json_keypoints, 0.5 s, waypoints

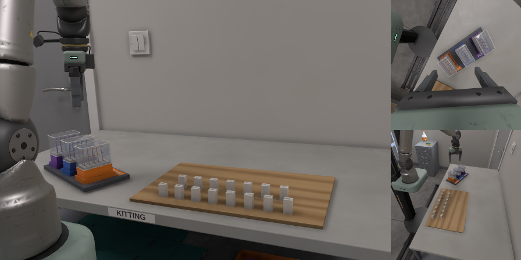R 435 189 216, -3 5 -100, 80 60 0, 92. Base. Camera -342 -499 359, 88 41 -23, 41 -91 -5
{"arm": {"points": [438.7, 183.0, 336.2, 390.5, 155.0, 216.1, 480.1, 222.1, 216.6]}, "base": [0.0, 0.0, 0.000]}

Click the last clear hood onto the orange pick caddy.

{"arm": {"points": [415.0, 130.6, 284.3, 365.1, 161.7, 165.7, 473.9, 135.0, 165.7]}, "base": [0.0, 0.1, 0.000]}
